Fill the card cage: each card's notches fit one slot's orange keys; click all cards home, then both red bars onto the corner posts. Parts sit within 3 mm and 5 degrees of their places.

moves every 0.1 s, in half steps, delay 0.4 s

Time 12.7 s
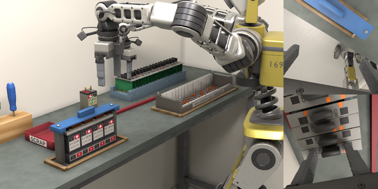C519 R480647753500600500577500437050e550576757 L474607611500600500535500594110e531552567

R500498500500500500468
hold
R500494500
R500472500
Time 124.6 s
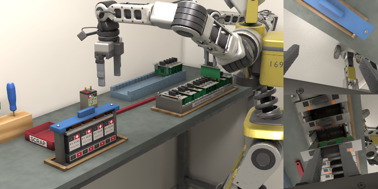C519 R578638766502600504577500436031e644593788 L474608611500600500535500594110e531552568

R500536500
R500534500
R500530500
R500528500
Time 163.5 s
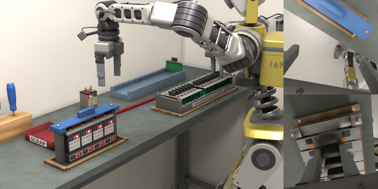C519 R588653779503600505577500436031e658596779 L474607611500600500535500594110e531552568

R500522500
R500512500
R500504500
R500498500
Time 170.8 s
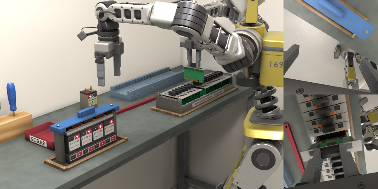C519 R556632740503600504577500436031e601577792 L474607611500600500535500594110e531552568

R501518503502498501500
R501534503
R502536501
R500530500e499506502
R499530502e499506502
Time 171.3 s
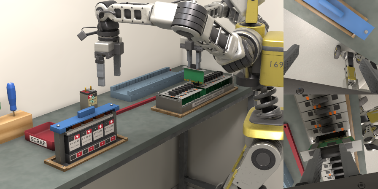C519 R556633740503600504577500436031e601577792 L474607611500600500535500594110e531552568

R496532502e496506499
R496534502502500501500e494514501
R497534501e493512500
R499536502
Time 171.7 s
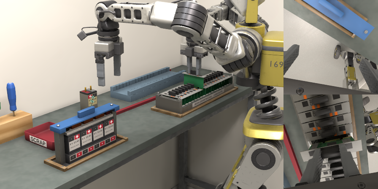C519 R556641740503600505578501437031e601580792 L474607611500600500535500594110e531552568

R500536500
R500532500
R500528500
R500526500498500499500
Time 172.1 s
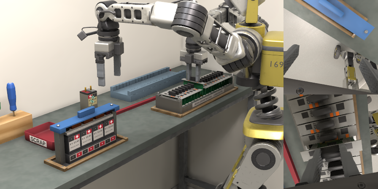C519 R556648740503600505578501437031e599582792 L474607611500600500535500594110e531552568

R500530500
R500532500
hold
R502522501
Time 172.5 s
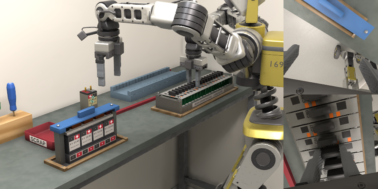C519 R556653740503600505578501437031e598584792 L474607611500600500535500594110e531552568

R502512501
R500502500
R500496500
hold
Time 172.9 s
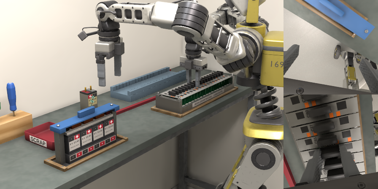C519 R556654740503600505578501437031e598585792 L474608611500600500535500594110e531552568

R500494500
hold
hold
R500494500499500502519
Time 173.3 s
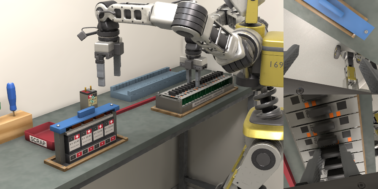C519 R556653740503600505578501437031e598585792 L474608611500600500535500594110e531552568

hold
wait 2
R497488501498500499492
R491460499
R469446496
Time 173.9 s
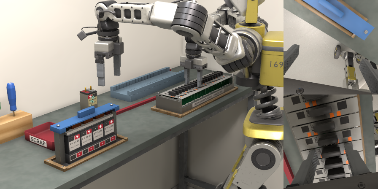C519 R556653740502600505578502437050e599585793 L474607611500600500535500594110e531552568

R437452490500502500500
R411468487e429474478
R399486487497502501500e425482473
R394496486496502502500e425492468
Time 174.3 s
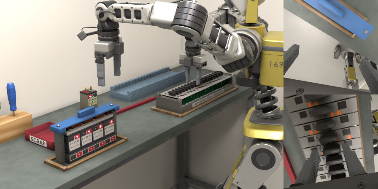C519 R555649740503600504577501437042e599583793 L474607611500600500535500594110e531552568

R394502486498504503500e426496464
R394502486498504503500
R394502486498502503500
R402514486498502503500
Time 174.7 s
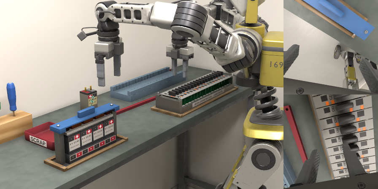C519 R538642738503600503577500436042e586578788 L474608611500600500535500594110e531552568

R412534488498502503500
R436552492
R466558497
R488554500
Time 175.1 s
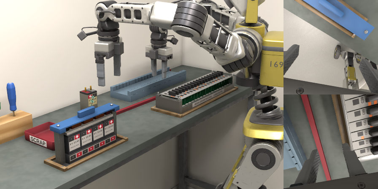C519 R516641735501600501575500434042e570578779 L474607611500600500535500594110e531552568

R497540501
R500524500
hold
hold
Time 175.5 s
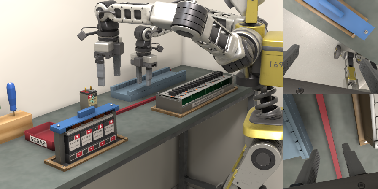C519 R502651733501600500575500433042e561584772 L474608611500600500535500594110e531552568

hold
R499512502
R499526502
R500540500
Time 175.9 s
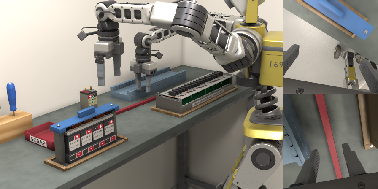C519 R502656733500600500575500433042e560587772 L474607611500600500535500594110e531552568

R498544499
R498544499
R500536500
R502526501
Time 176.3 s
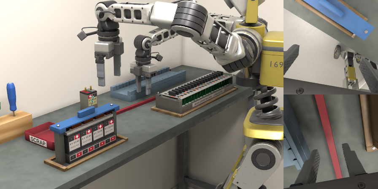C519 R501660733500600500575500433042e560588772 L474607611500600500535500594110e531552568

R500516500
hold
hold
R499498502500500500460
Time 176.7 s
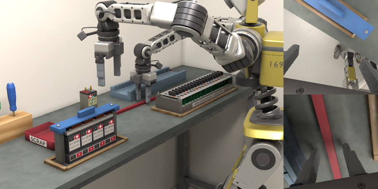C519 R501668733500600500575500433042e559593771 L474607611500600500535500594110e531552568

R499500502500500500460
R500500500500500500460
R500500500500500500486
R500496500
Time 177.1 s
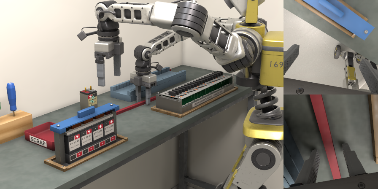C519 R501670733500600500575500433042e559594770 L474607611500600500535500594110e531552568

R500476500
R500448500
R500420500
R503404502e511450509
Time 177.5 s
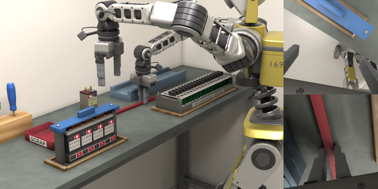C519 R501670733500600500575500433014e559594770 L474607611500600500535500594110e531552568

R516402505e519446515
R532414514e531450522
R559446526e554472542
R581478536500498500500e571488553
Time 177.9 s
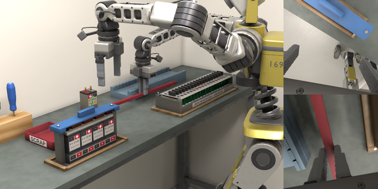C519 R501657733500600500575500433014e560589772 L474607611500600500535500594110e531552568

R594496542
R596500543498498499500
R596500543499498497500
R596500543501496498500
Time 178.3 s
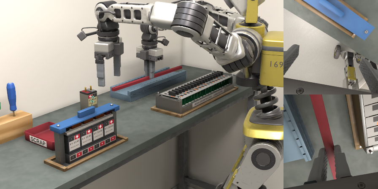C519 R511642737500600501575501434014e567579777 L474607611500600500535500594110e531552568

R594502542
R591506540
R574516534
R554526523499498497500
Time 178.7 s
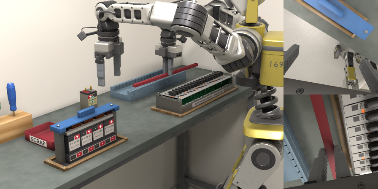C519 R531642746500600500576500435014e586580788 L474608611500600500535500594110e531552568

R530530512
R511526505500500500500
R502514501
hold
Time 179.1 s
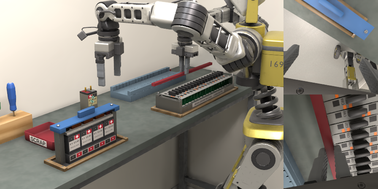C519 R548644754500600500577501436014e607583794 L474607611500600500535500594110e531552568

R500500500
hold
hold
R497504501
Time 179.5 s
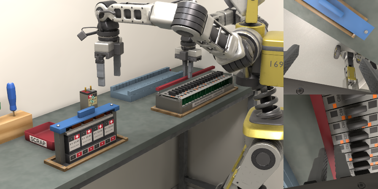C519 R551648755500600500577500436014e611585794 L474607611500600500535500594110e531552567

R497506501
R500506500
R500506500
R500508500
R500510500
R500512500
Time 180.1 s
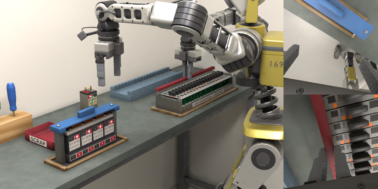C519 R551649755500600500577500436014e611586794 L474607611500600500535500594110e531552568

R502512501
R500508500
hold
hold
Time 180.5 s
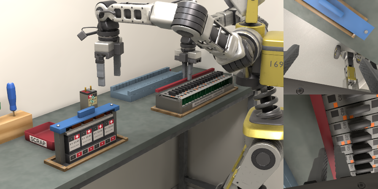C519 R551651755499600499577500436014e611586794 L474607611500600500535500594110e531552568

R502496501
R502486501
R500484500
R500488500
R500494500
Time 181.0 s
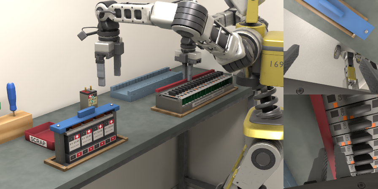C519 R551651755499600499577500436014e611586794 L474608611500600500535500594110e531552568

hold
hold
R500502500
hold
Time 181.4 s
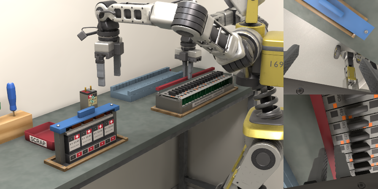C519 R551649755500600500577500436014e611586794 L474607611500600500535500594110e531552567

R500504500
R500506500
R500508500
R500512500
R500514500
